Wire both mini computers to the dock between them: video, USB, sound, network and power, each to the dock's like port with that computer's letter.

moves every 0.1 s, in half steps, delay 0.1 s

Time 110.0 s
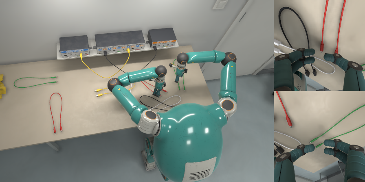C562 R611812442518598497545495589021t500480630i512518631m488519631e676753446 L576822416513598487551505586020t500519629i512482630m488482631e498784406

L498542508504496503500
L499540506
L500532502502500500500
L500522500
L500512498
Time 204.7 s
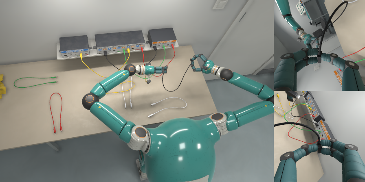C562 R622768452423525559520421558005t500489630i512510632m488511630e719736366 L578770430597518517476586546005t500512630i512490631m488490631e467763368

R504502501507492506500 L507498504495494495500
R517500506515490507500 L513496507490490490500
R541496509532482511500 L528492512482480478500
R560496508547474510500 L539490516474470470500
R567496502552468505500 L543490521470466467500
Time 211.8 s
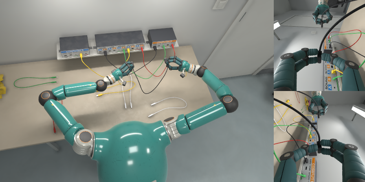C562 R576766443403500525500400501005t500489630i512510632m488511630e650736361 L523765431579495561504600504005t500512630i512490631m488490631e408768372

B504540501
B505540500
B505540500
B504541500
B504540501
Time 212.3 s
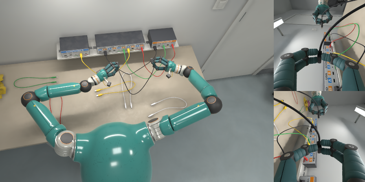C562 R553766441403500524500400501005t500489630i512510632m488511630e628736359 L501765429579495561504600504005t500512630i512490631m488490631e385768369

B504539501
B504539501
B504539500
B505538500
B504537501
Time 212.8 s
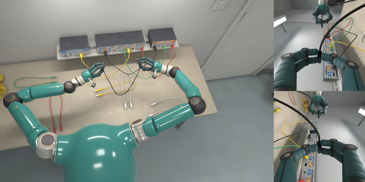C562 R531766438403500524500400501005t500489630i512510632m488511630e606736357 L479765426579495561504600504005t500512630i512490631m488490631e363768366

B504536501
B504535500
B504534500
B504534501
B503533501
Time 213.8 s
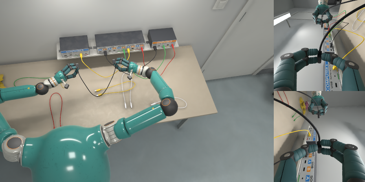C562 R494766434403500524500400501005t500489630i512510632m488511630e569736353 L442765423579495561504600504005t500512630i512490631m488490631e326768362

B503524500
B502522500
B502520500
L500500500 B502518500
B502517501
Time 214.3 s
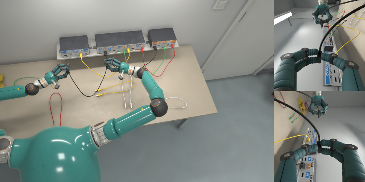C562 R481766433403500524500400501005t500489630i512510632m488511630e554736352 L428765421579495561504600504005t500511630i512489631m488489631e312768360

B502515501
B501513500
B501510500
B501508500
B501506500
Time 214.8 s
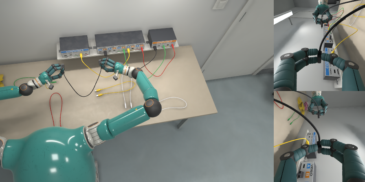C562 R474766432403500524500400501005t500489630i512510632m488511630e547736351 L422765420579495561504600504005t500511630i512489631m488489631e305768359

B501505500
hold
hold
hold
hold
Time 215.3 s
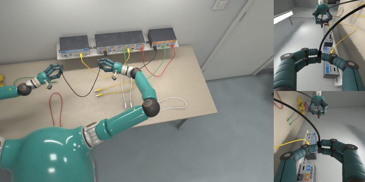C562 R473766432403500524500400501005t500489630i512510632m488511630e546736351 L420765420579495561504600504005t500511630i512489631m488489631e303768359

R501512506 L500512508
R502528517502502502500 L500528516
R507550532503504507500 L503552531500502500500
R509568543505504507500 L506568545500504500500
R507570551503504507500 L504570552
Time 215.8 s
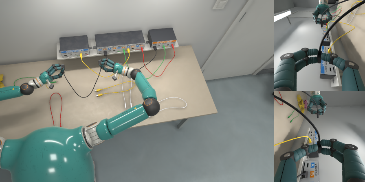C562 R474774437403497525503400500005t500489630i512510632m488511630e547742355 L421773425579495561504600504005t500511630i512489631m488489631e305774360

R502558554503504507500 L500560555500502498500
R495538556 L493540556
R493520556 L489522555
R494506544 L490510543
R494502527 L494504527
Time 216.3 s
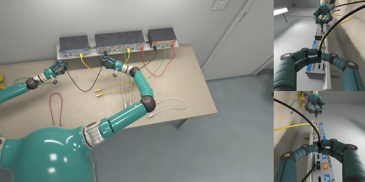C562 R473786453404493527507400498005t500489630i512510632m488511630e545764368 L420785441580494559504600504005t500511630i512489631m488489631e312791362

R497500512 L497500514
R499500504
hold
hold
hold
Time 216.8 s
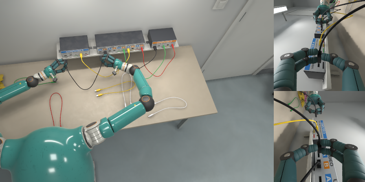C562 R473786454404493527507400498005t500489630i512510632m488511630e545765369 L419785443580494559504600504005t500511630i512489631m488489631e313791362

hold
hold
hold
hold
hold
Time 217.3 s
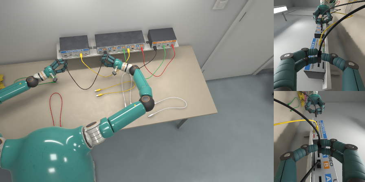C562 R473786454404493527507400498005t500489630i512510632m488511630e545765369 L419785443580494560504600504005t500511630i512489631m488489631e313791362

hold
hold
hold
hold
hold
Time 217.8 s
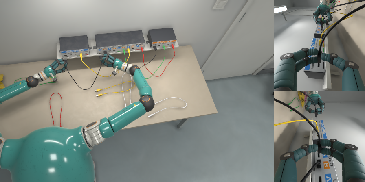C562 R473786454404493527507400498005t500489630i512510632m488511630e545765369 L419785443580494560504600504005t500511630i512489631m488489631e313791362

hold
hold
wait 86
R498500508500500502500 L498500508500500502500
R498502516499500504500 L498498516501500504500
R497504524499498506500 L497498524501500506500
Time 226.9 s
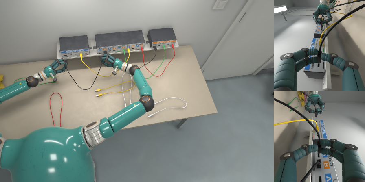C562 R473786455404492527508400498005t500489630i512510632m488511630e544767370 L419785444580495560503600504005t500511630i512489631m488489631e313789363

R495502530 L496498528499502506500
R496500528499500504500 L496500528
R495500523500500502500e485506519 L497500522500500502500
R496500518e486494517 L496500516
R497500512 L495500513
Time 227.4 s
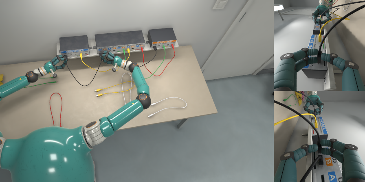C562 R471787462404490526511401499005t500489630i512510632m488511630e540770376 L419784450581498559500600504005t500511630i512489631m488489631e315786366

R498500510
hold
R499500506
hold
hold
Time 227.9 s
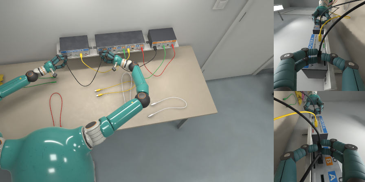C562 R471786463404490526510401499005t500488630i512510632m488511630e539770377 L418784451581498559500600504005t500511630i512489631m488489631e316786365

hold
hold
hold
hold
hold
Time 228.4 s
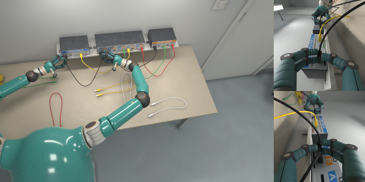C562 R471787463404490526510401499005t500488630i512510632m488511630e539770377 L418784451581498559500600504005t500511630i512489631m488489631e316786365

hold
hold
hold
hold
hold
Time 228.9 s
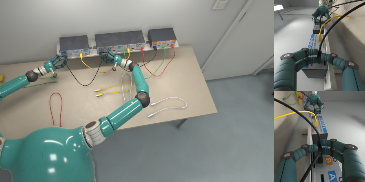C562 R471786463404490526510401499005t500488630i512510632m488511630e539770377 L418784451581498559500600504005t500511630i512489631m488489631e316786366

hold
hold
hold
hold
hold
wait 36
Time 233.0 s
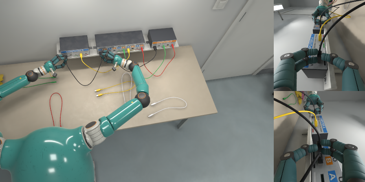C562 R471786463404490526510401499005t500488630i512510632m488511630e539770377 L418784451581498559500600504005t500511630i512489631m488489631e316786366

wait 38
R496500507 L496500509
R495500511 L494500515
R497500514e491494512 L494500517
R496500516 L493500521
R494500515
hold
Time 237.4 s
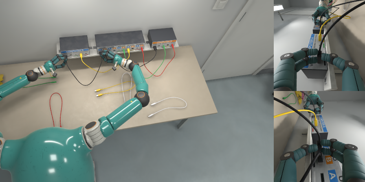C562 R472786464404490526510401499005t500488630i512510632m488511630e538769378 L418784452581498558500600504005t500511630i512489631m488489631e316786366

hold
L495500513
R496500516 L494500517
R496500519 L493502523
Re489494512 L492502525
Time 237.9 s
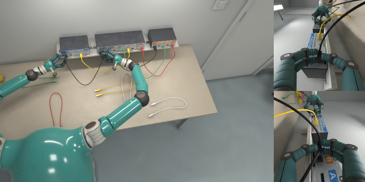C562 R471786464404490526510401499005t500488630i512510632m488511630e538770379 L418784452581498558500600504005t500511629i512489631m488489631e317787366

hold
R497500512 L492502519
R499500506 L493502513
R499500504 L493502511
hold
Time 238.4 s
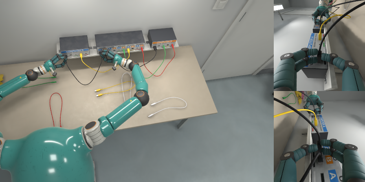C562 R471786464404490526510401499005t500488630i512510632m488511630e538768379 L418784452581498559500600504005t500511629i512489631m488489631e316786366

R499500506500500500500
hold
hold
R499500504 L494502509
R500500502 L494502507
R500500500 L495502505
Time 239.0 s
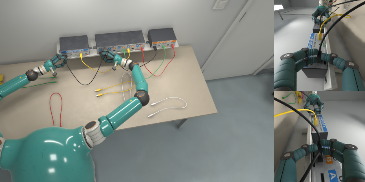C562 R471786464404490526510401499005t500488630i512510632m488511630e538768378 L418784452581498559500600504005t500511630i512489631m488489631e316786366

R500500498 L495502503
hold
hold
L500500500500500500500
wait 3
Rt500524480i500478484m500480487 Lt500484489i500514492m500515492
Rt500515488i500487490m500488492 Lt500497498i500503499m500503499
Rt500500497i500501496m500501498 Lt500501500i500499500m500499500
Rt500493500i500508498m500507500 Lt500503500i500497500m500498500
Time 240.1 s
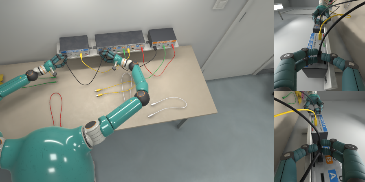C562 R471786464404490527510401499005t500488630i512510632m488511630e538768378 L418784452581498559500600504005t500512630i512489631m488489631e316786366

Rt500492501i500509499m500508501 Lt500504500i500496500m500497500
Rt500492501m500508502 Lt500506500i500494500m500494500
Rt500497500i500503501m500503501 Lt500505500m500494499
Lm500496499
Rt500501500 L500500500i500498499m500499499
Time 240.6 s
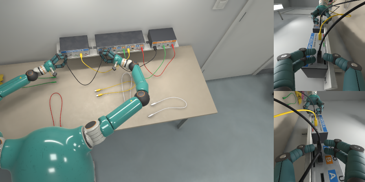C562 R471786464404490526510401499021t500480630i512519630m488519631e538768378 L418784452581498559500600504019t500519630i512483631m488482631e316786366

Rt500501500i500499500
hold
Rt500501500
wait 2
R500500498 L500500498
R501500494 L498500489
R503500488 L499502479
R504500481 L501500461
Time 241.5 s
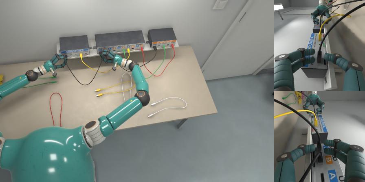C562 R472786463404490526510401499019t500482629i512518631m488518631e539767377 L418784451581498559500600504021t500519630i512482630m488482631e315786365

R505502477 L502498445
R508500473 L500494430
R509500471 L496492421500500502500
R511500472 L489490415503504505500
R513498468 L484496427506510512500
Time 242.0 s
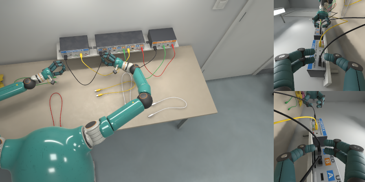C562 R474786457404490527511401499019t500482629i512518631m488518631e542764373 L417784436581498559499600504021t500519630i512482630m488482631e307784360

R517496463 L479510458509520523500
R522494458 L476520488515532532500
R527492455 L473528508520538539500
R527492455 L473532518521540544500
R527494455 L470534522521540544500e519464523
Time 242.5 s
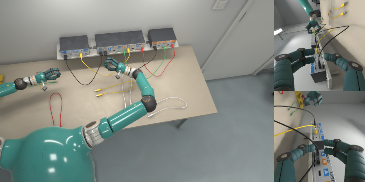C562 R479785446404489527511401499019t500482629i512518631m488518631e546756364 L412788425590513541478596518021t500519630i512482630m488482631e300772355

R523494460 L470536522523540544500
R516496473 L471538520523540544500
R510498484 L473536520523540544500
L473536520523538544500
L473536520523538544500
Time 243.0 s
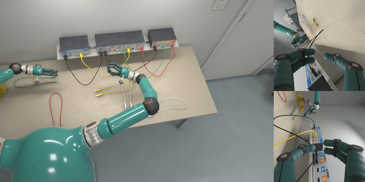C562 R484784437404489527511401499019t500482629i512518631m488518631e548749358 L403798431588545513455574550021t500519630i512482630m488482631e308764363

L473536520522538546500
L473536520522538546500
L473536520520538546500
L473538518520538548500
L473536518518538547500
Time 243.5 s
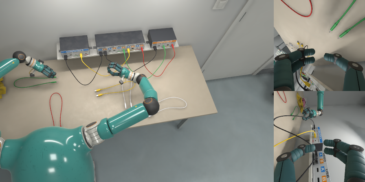C562 R485784437404489526511401499019t500482629i512518631m488518631e548749358 L394810437560580497456536582021t500519630i512482630m488482631e325757373

L473534518516538547500
L476534517514538544500
L480532514511534540500
L486524509510522529500
L490512506506514518500
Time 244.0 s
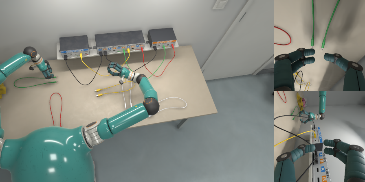C562 R485784437404489526511401499019t500482629i512518631m488518631e548749358 L387819441525597495476512596021t500519630i512482630m488482631e337754378

hold
L500502500
hold
hold
L502512498500500500500
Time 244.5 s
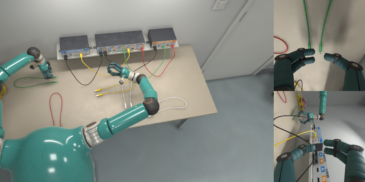C562 R485784437404489526511401499019t500482629i512518631m488518631e548749358 L385820442517599496481507598021t500519630i512482630m488482631e340754379

L505526497
L505538497
L504544501500502500500
L502542502
L499532504
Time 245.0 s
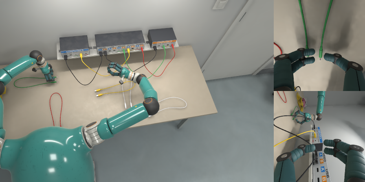C562 R485784437404489526511401499019t500482629i512518631m488518631e548749358 L386830442517599496482507598021t500519630i512482630m488482631e341759380

L499520504
L500514502
hold
hold
hold
L500502498t500495501i500504501m500505500
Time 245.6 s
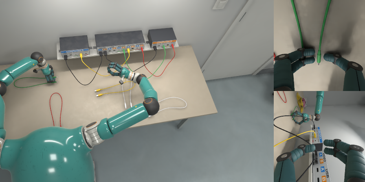C562 R485784437404489526511401499019t500482629i512518631m488518631e548749358 L386833442517599496482507598020t500519629i512482630m488482631e342761380

L500500498
L500500500i500505500m500505500
L500500500t500497500i500505500m500505500
Lt500497500i500505500m500505500
Lt500497500i500505500m500505500
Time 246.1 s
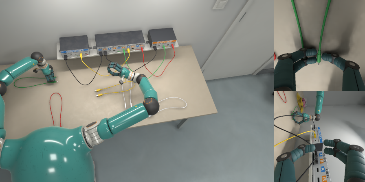C562 R485784437404489526511401499019t500482629i512518631m488518631e548749358 L386833442517599496482507598009t500514630i512487630m488488631e342761380

Lt500497500i500505500m500505500
Lt500501500i500505500m500500499
Lt500497498i500502499m500503498
Lt500496497i500503498m500504498
hold
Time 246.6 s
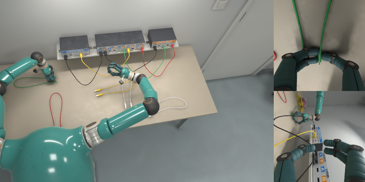C562 R485784437404489526511401499019t500482629i512518631m488518631e548749358 L386833442517599496482507598004t500512630i512492631m488491630e342761380

Lt500495497
Li500503498m500505498
Lt500494497
Li500504498m500506497
hold
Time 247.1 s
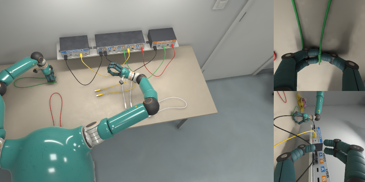C562 R485784437404489526511401499019t500482629i512518631m488518631e548749358 L386833442517599496482507598003t500512630i512492630m488491631e342761380

Lt500493496i500505498m500507497
hold
Lt500492495i500506497m500508496
hold
Lt500490494i500506496
R498500500m500499500 L500500500
R488498497497508495500 L500498498t500489494i500507496m500509495
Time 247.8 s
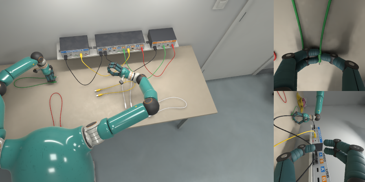C562 R485784437404489526511401499019t500482629i512518631m488518631e548749358 L386833442517599496482507598003t500511630i512492630m488491631e342761380

R474496496492516488500 L500492498
R450492493489528477500 L501484496t500488492i500508495m500510494
R434488491484540470500 L501478494
R427488487481544465500 L501468494t500487492i500509495m500512494
R429492486483540465500 L501464496
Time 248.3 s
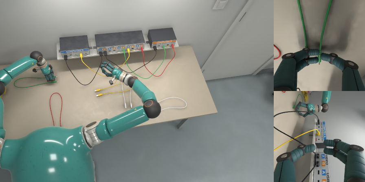C562 R471781436416514553490401510019t500482630i512518631m488517631e546734347 L386828441517599496482507598002t500511630i512492630m488491631e340758379

R451498489487526476500 L498472498t500486491i500510494m500512493
R473502492491514486500 L496484499t500486490i500511493m500513492
R486500499494510490500 L496488501
R485498501495508493500 L494488499t500485489i500512493m500514492
R481500494493504494500e514532501 L494488499
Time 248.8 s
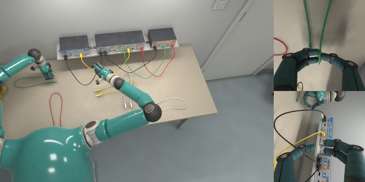C562 R463781435428529563479404520019t500482630i512518631m488517631e547732343 L386823441517599496482507598002t500511630i512492631m488491632e339755379

R477506484489502493500e516540502 L494490499t500484488i500512492m500515491
R481502494494506492500e513538507 L494490499
R461494499491510486500 L478486497t500483487i500513491m500516490e487486495
R431492495479512475500 L458482495e472484489
R409498485469506466500 L443480491e460482485
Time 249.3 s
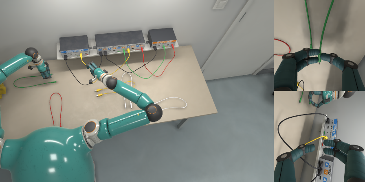C562 R454781433436543564470410531019t500482630i512518631m488517631e550741347 L382819440516599496482507598002t500511630i512492631m488491632e337753378

R396508480463494463500 L439484490498500500500t500482486i500514491m500517490
R388520480462484459500 L437482490
R387534482463480457500 L437486490t500481485i500515490m500518489
R386546488465490457500e352504636 L437482490
R390558495468504460500e337498610 L437482488t500480484i500516489m500518488
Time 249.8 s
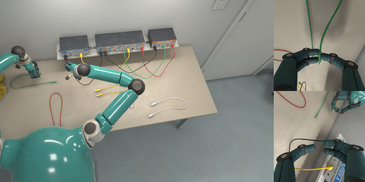C562 R422789427459584535435446553019t500482630i512518631m488517631e520745392 L363814437517598495482508598002t500511631i512493631m488491632e323749371

R397566503472522463500e329500586 L439482488
R407570512473538467500e334510561 L443484491502500500500t500479483m500519487
R418570516476548472500e344516538 L455488492
R427568516479554475500 L470492495t500478482i500517488m500520487
R432564517483556478500 L484496496
